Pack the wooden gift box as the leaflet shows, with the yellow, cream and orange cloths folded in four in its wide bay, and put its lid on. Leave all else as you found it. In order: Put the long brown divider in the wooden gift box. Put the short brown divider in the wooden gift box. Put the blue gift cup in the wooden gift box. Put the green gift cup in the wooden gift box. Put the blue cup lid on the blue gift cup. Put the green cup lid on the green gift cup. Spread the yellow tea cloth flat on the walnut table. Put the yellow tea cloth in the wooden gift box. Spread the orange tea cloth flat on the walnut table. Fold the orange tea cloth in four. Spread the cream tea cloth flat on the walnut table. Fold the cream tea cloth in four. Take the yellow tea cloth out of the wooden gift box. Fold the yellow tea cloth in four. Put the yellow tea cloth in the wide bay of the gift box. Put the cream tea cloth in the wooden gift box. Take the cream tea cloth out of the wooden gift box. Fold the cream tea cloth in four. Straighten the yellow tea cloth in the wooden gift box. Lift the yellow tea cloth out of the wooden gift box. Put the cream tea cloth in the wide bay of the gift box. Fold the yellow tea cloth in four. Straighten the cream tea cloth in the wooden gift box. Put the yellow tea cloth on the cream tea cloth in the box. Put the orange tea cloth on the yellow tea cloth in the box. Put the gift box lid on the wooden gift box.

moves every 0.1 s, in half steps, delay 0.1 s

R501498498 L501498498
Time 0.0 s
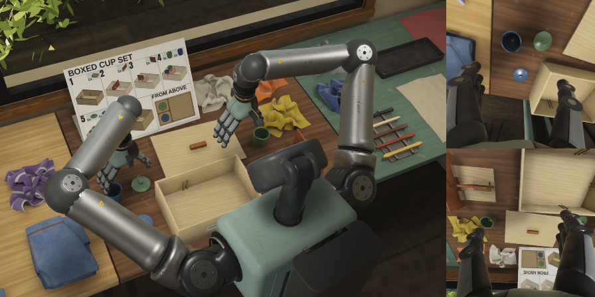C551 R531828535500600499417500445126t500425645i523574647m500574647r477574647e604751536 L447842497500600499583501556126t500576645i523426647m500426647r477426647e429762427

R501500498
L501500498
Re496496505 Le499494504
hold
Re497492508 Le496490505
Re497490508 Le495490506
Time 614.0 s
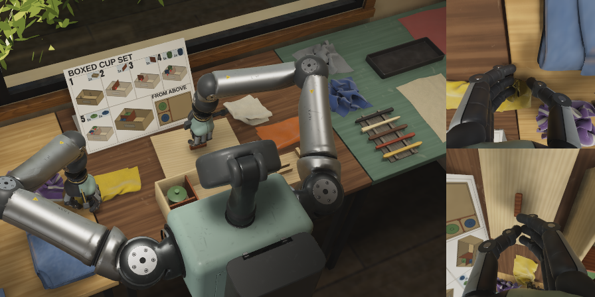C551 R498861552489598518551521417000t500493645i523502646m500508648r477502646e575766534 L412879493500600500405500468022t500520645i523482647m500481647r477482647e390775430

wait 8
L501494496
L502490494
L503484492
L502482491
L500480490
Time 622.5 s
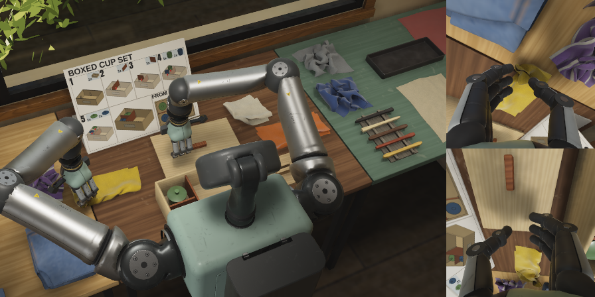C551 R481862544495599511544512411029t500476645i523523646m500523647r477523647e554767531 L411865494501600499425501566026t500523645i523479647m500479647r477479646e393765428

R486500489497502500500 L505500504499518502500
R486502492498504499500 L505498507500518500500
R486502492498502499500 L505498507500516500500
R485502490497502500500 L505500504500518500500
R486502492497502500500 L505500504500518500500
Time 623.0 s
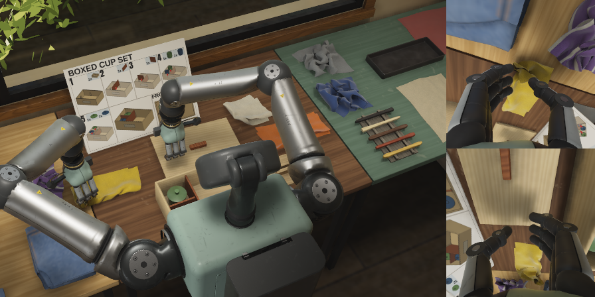C551 R476863542496600508542509410029t500476645i523523646m500523647r477523647e549769530 L411865496500600498437501578026t500523645i523479647m500479647r477479646e394764430

R487502490498502499500 L505500504500518500500
R486502492498502499500 L505500504500518500500
R486502492498502499500 L503500505500516500500
R486502492498502499500 L503500505500518500500
R486504489497502500500 L505500504500518500500
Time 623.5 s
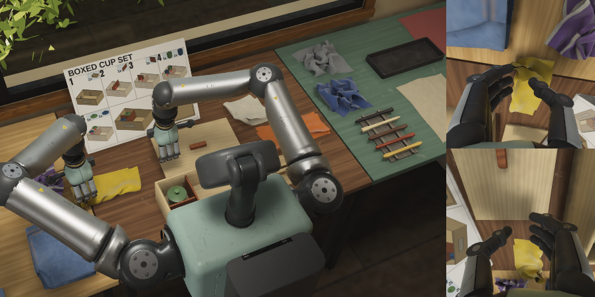C551 R472864540498600506540507409029t500476645i523523646m500523647r477523647e543770528 L412866498500600498452502588026t500523645i523479647m500479647r477479646e395764432

R486504489497502500500 L505500504500518500500
R486504492 L505500504500518500500e500510510
R486504492498502499500 L505498504500518500500
R486504492 L503498505502516501500
R487504490 L503500505502516501500
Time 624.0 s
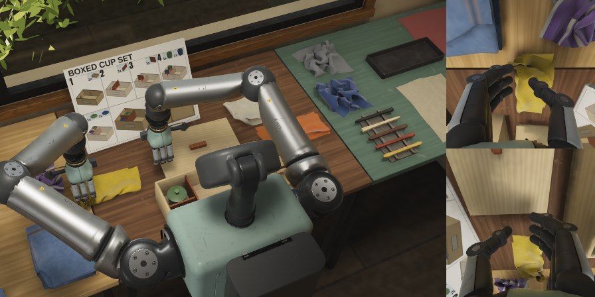C551 R467866538499600504539505408029t500476645i523523646m500523647r477523647e538772526 L412866499500600498467502594026t500523645i523479647m500479647r477479646e395765434

R487504490497502500500 L506500505500518500500
R486504492 L506498505500518500500
R486504492 L503500505500518500500
R487506490500502500500 L503500505499518502500
R486506492498502499500e477504487 L505500504499518502500
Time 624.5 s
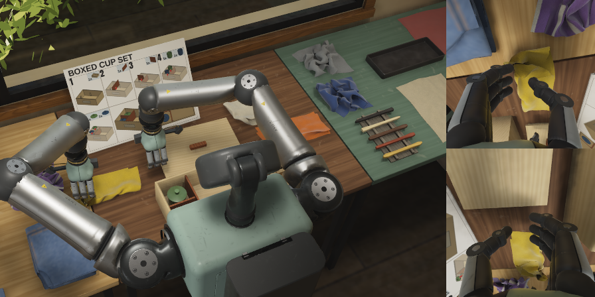C551 R463868536499600503537503407029t500476645i523523646m500523647r477523647e534774525 L413867501500600498484502599026t500523645i523479647m500479647r477479646e396764436

R486506492e472500483 L505498504500518500500
R486504492498502499500e477500484 L503500505500518500500
R487504490e480502487 L503500505500518500500
R488504493e481504488 L505500504500518500500
R486506492499502502500e481504488 L505500504500518500500
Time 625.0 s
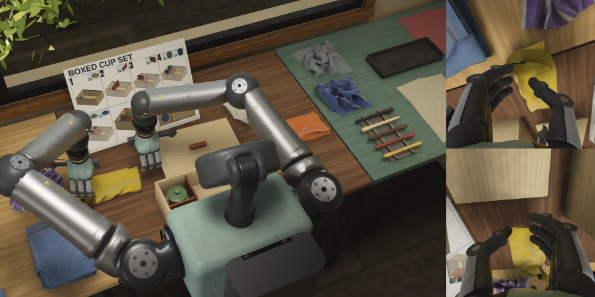C551 R458869534500600502537502407029t500476645i523523646m500523647r477523647e528773521 L413867502500600497501503600026t500523645i523479647m500479647r477479646e398764438

R487506490497502500500e479512488 L505498504500518500500
R487504490e479514488 L503498505500516500500
R487506490498500499500e477512487 L503500505500518500500e501510508
R486506492498502499500 L505500504500518500500
R486504492 L505500504500518500500e498514509
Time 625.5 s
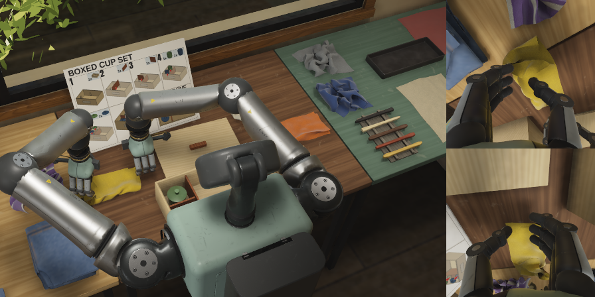C551 R454871531501600500535499406029t500476645i523523646m500523647r477523647e523776518 L414868504500600497518503598026t500523645i523479647m500479647r477479646e398764439

R487504490 L506498505502518501500
R489504491499502502500 L505500504500514500500
R491504493497502500500 L505500504500512500500
R494504495 L503498502500512500500
R495502493 L502498501500510500500
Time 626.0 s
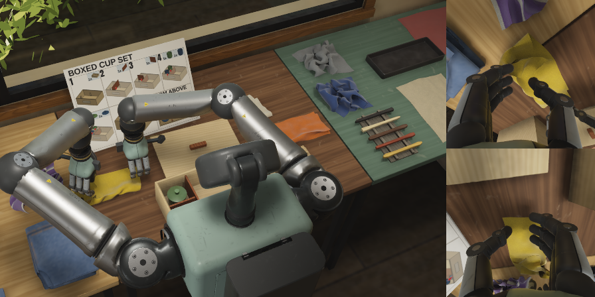C551 R450873530501600498534498406029t500476645i523523646m500523647r477523647e519778515 L415868505500600497532503595026t500523645i523479647m500479647r477479646e398765441

R497500495 L503498502500506500500
R498500496 L504498501499506502500
hold
hold
hold
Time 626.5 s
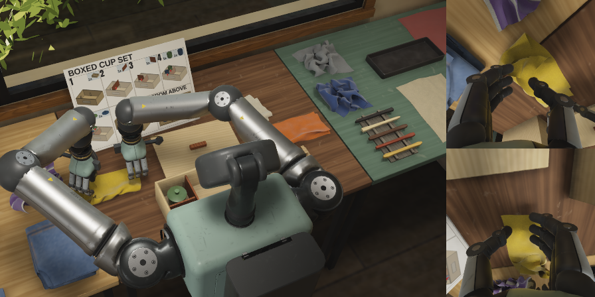C551 R449873529501600498534498406029t500476645i523523646m500523647r477523647e518778514 L415868506499600497536503593026t500523645i523479647m500479647r477479646e399765442

hold
hold
R504498501
hold
hold
R504498498
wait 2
R503500500 L504502498
R502502501 L504504498500502500500
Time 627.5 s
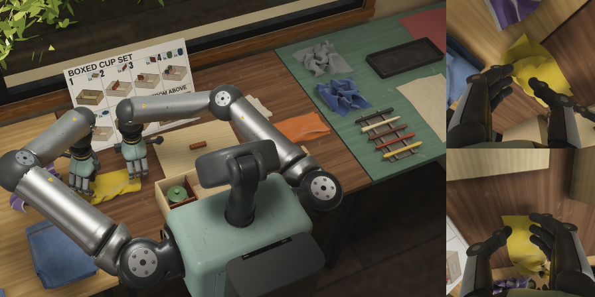C551 R449873529501600498534498406029t500476645i523523646m500523647r477523647e518778514 L415868506499600497536503593026t500523645i523479647m500479647r477479646e399765442

R502506501 L504506498500506500500
R502508501 L504508498502508501500
R500512503 L507512498502508501500
R500514503 L507514498500510500500
R500514503 L506516499500510500500e498518506
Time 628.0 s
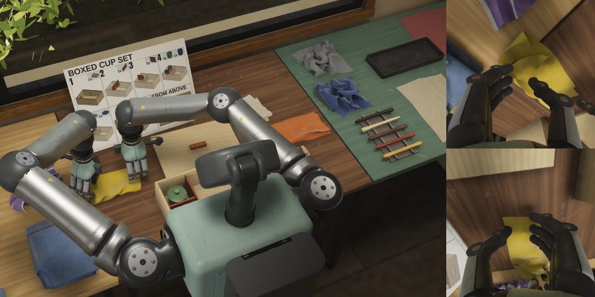C551 R449877530501600498534498406029t500476645i523523646m500523647r477523647e517781514 L416871505499600497543503590026t500523645i523479647m500479647r477479646e399767442

R500514503 L506516499500510500500e495524506
R502514501 L507518498500510500500e495524506
R502514501 L506518499e497522508
R503514500 L504520498500504500500
R503512500 L504518498
